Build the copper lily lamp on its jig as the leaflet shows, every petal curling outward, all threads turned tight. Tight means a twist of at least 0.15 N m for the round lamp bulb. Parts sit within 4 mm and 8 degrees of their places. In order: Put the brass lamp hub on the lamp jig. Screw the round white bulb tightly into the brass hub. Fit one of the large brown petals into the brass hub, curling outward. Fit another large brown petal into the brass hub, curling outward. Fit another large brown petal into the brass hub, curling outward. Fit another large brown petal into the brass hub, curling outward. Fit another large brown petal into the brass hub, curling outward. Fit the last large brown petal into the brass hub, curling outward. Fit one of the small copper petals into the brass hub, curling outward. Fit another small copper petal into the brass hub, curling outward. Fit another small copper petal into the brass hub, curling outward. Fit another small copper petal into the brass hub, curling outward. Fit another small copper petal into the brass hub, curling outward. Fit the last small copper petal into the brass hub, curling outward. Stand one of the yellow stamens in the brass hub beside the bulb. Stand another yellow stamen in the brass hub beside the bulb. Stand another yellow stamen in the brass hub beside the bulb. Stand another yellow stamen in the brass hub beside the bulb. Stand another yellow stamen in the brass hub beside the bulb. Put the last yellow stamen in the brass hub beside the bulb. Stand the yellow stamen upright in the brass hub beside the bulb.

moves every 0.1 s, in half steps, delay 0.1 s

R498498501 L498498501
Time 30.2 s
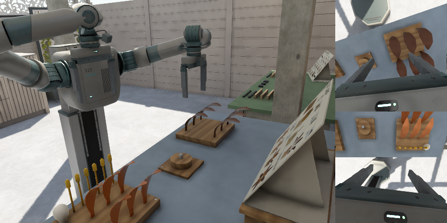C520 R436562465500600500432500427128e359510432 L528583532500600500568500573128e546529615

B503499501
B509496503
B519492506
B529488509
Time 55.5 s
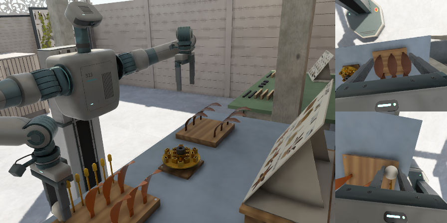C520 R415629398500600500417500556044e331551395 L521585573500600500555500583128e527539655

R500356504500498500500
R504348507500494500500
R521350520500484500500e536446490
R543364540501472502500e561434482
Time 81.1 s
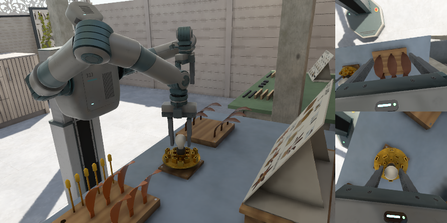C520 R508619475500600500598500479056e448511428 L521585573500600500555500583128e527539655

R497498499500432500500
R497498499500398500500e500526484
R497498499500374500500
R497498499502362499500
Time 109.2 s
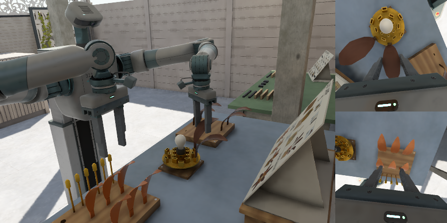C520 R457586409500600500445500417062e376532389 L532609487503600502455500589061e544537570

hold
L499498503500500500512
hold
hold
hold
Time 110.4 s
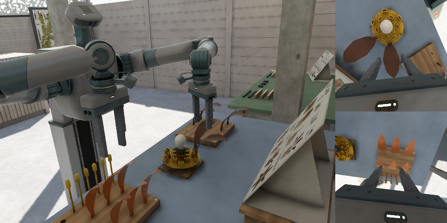C520 R457586409500600500445500417062e376532389 L532602488503600502455500589073e544533571

L509424611498544501500
L514460639499558503500
L514490651501568502500
L513514653501572502500
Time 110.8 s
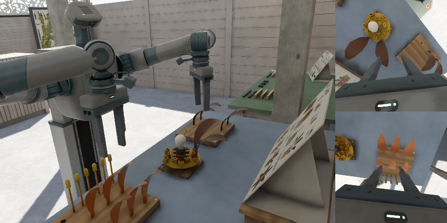C520 R457586409500600500445500417062e376532389 L533588502503600500475501597073e545527586

L512528652502574503500e497538649
L512536652502574503500
L512540652502574503500
L512546652504570502500
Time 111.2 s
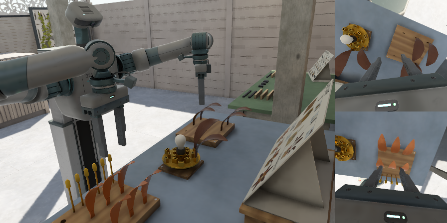C520 R457586409500600500445500417062e376533389 L536591527502600499516501599073e545533611

L512554647503562501500
L511568634503546501500
L508580614503532501500
L504588577e470540570
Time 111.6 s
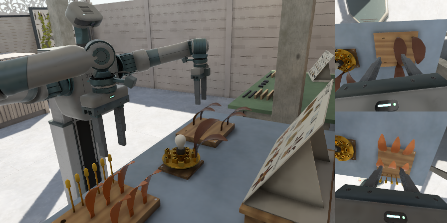C520 R457586409500600500445500417062e376533389 L538600550501600499550500587073e539542635

L500588539
L499574514
L498556504
L498534501
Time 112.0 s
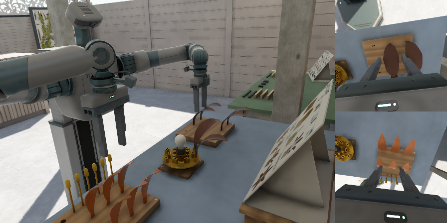C520 R457586409500600500445500417062e376533389 L539614560500600500556500583073e535548645

hold
hold
hold
hold
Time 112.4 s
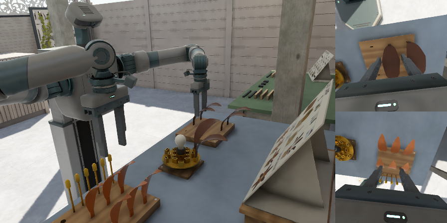C520 R457585409500600500445500417062e376533389 L539619560500600500556500583073e535550645

hold
L497498499
L496498498
hold
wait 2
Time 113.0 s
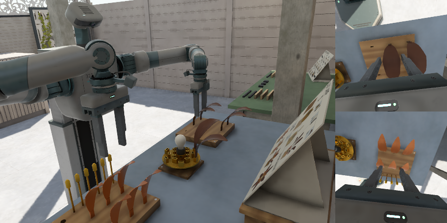C520 R457586409500600500445500417062e376533389 L539619559500600500556500583073e535550644

hold
L498498501500500500460
L498498501500500500460
L498498501500500500460
L498498501500500500490
L498498501500500500490
L498498501500500500490
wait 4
L498474501
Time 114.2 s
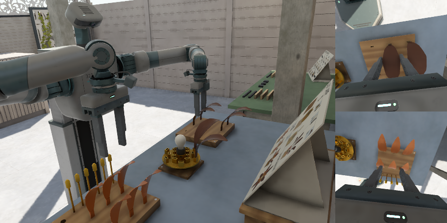C520 R457586409500600500445500417062e376533389 L538619559500600500556500583061e535550644

L498444501500498500500
L495404496500490500500
L493378488500476500500
L484372474500452500500e512438465
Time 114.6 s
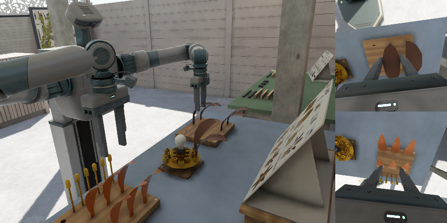C520 R457586409500600500445500417062e376533389 L538609559500600500553500585061e535548644

L478378460500428500500
L469400444499410498500
L463420431501400497500
L457444421502398499500
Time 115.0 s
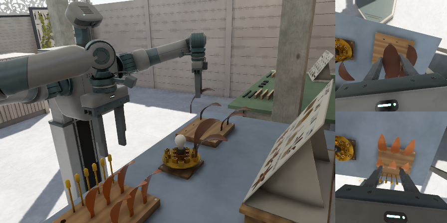C520 R457586409500600500445500417062e376533389 L535591552501600500516500599061e537538638

L454460413500396500500e523446399
L451478408500394500500e520448397
L450490406499394498500e515450397
L449500407499394498500
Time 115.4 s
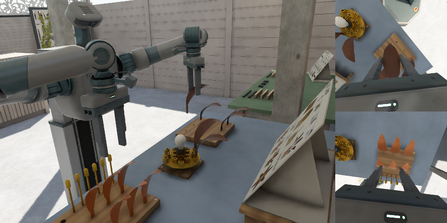C520 R457586409500600500445500417062e376532389 L528585538501600502458499591061e541529622

L448506405499394498500
L448510405500394500500
L449514404500396500500e498466389
L447520401500404500500
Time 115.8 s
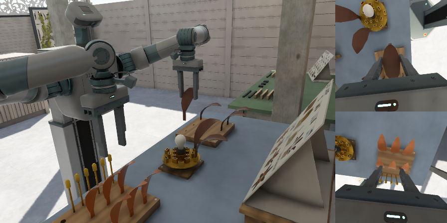C520 R457586409500600500445500417062e376532389 L520586522500600503414499551061e543522604

L446528399499418498500
L450540409499440498500
L461550428497464499500
L475550454498482501500
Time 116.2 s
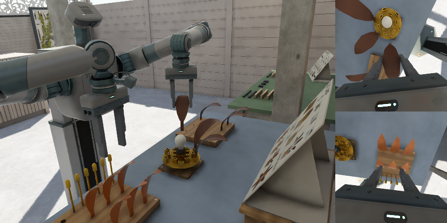C520 R457586409500600500445500417062e376533389 L512591506500600504401499510061e542518585

L488544479
L495530496
hold
hold
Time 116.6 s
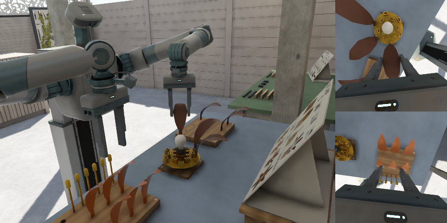C520 R457586409500600500445500417062e376533389 L509598502499600503400499505061e542521578

hold
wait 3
L500498504
hold
hold
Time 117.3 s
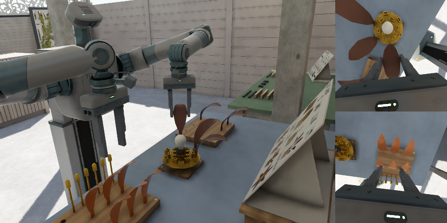C520 R457586409500600500445500417062e376533389 L509598502499600503400499505061e542522578

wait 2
L498502504499500498500
L498508504
L497510502498500497500
L497512502
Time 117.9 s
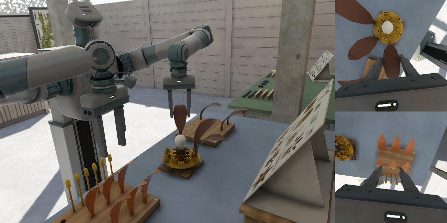C520 R457586409500600500445500417062e376533389 L509599502500600503400500505061e542522578

L498512501
L499512503
L499512503
L499512503
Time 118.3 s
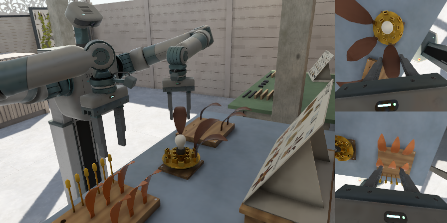C520 R457586409500600500445500417062e376533389 L509601502501600502400500505061e543523578

L499512503
L499512503502500499500
L499512503
L499512503e501500497
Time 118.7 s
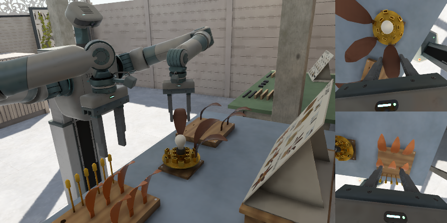C520 R457586409500600500445500417062e376533389 L509604502501600503400501505061e543524577

L499514503e501502497
L499512503e502506499
L499512503
L499512503
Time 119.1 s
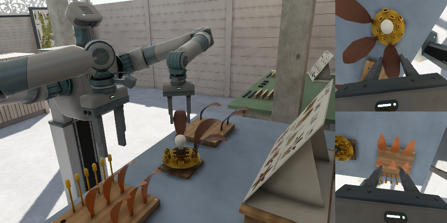C520 R457586409500600500445500417062e376533389 L509606502501600503400501505061e543524576

L499512503
L499512503
hold
hold
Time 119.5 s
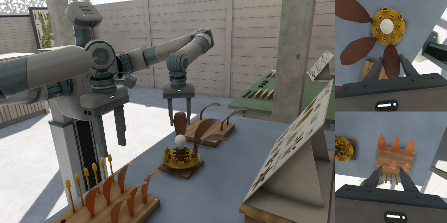C520 R457586409500600500445500417062e376533389 L509608502501600503400501505061e543526576

hold
hold
L499498503500500500512
hold
hold
